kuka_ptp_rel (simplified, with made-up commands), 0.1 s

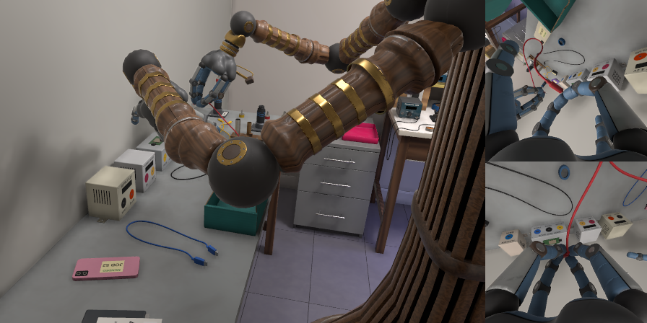R joints 75 57 -85 121 57 -81 0, 668 -306 1050, 43 23 -88, 66 59 47, 6, tips 0 -12 177, 12 5 178, -4 14 178, -14 -6 178. L joints 38 57 -79 98 87 -68 -42, 676 -59 1052, -3 -71 -70, 3 70 -71, 0, tips 0 7 162, 118 0 176, 0 -8 162, -119 0 176. Torso joints 441. Base. Camera 330 1024 1465, 13 -90 -42, -99 -16 5

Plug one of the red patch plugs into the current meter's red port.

R: GRIP(0.0)
L: SET_thumb({thumb_x 0.0, thumb_y 0.0, thumb_z -1.0})
L: SET_index({index_x 1.5, index_y 0.0, index_z -0.2})
L: SET_middle({middle_x 0.0, middle_y 1.0, middle_z -1.0})
L: SET_ring({ring_x -0.2, ring_y 0.0, ring_z -1.3})
